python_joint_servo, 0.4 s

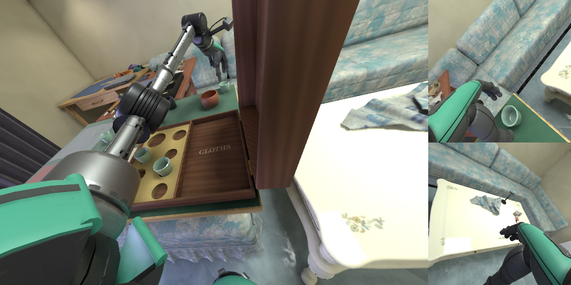R joints 112 66 -33 130 -90 115 -124, 438 -234 983, 0 0 -100, 100 0 0, 96, tips 15 -12 123, 21 106 124, 4 106 125, -13 107 122, -28 104 102. L joints 111 45 -53 43 54 -75 11, 756 506 846, -1 0 -100, -94 -34 1, 70, tips 15 -5 125, 23 -89 125, 6 -89 125, -10 -40 66, -22 -39 60. Torso joints 55. Base. Head 42 25. Camera 250 62 1065, 44 61 -66, 61 -74 -28
right.servo_j([1.950, 1.144, -0.582, 2.261, -1.569, 2.003, -2.160])
right.gripper.move(0.096)
right.move_thumb(0.015, -0.012, 0.123)
right.move_index(0.021, 0.106, 0.124)
right.move_middle(0.004, 0.106, 0.125)
right.move_ring(-0.013, 0.107, 0.122)
right.move_little(-0.028, 0.104, 0.102)
left.servo_j([1.935, 0.788, -0.919, 0.746, 0.944, -1.309, 0.185])
left.gripper.move(0.070)
left.move_thumb(0.015, -0.005, 0.125)
left.move_index(0.023, -0.089, 0.125)
left.move_middle(0.006, -0.089, 0.125)
left.move_ring(-0.010, -0.040, 0.066)
left.move_little(-0.022, -0.039, 0.060)
torso.move(0.055)
base.move(0.000, 0.000, 0.000)
head.move(0.732, 0.436)

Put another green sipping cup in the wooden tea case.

left.servo_j([1.920, 0.789, -0.917, 0.746, 0.945, -1.295, 0.185])
left.move_thumb(0.015, -0.005, 0.124)
left.move_little(-0.021, -0.039, 0.060)
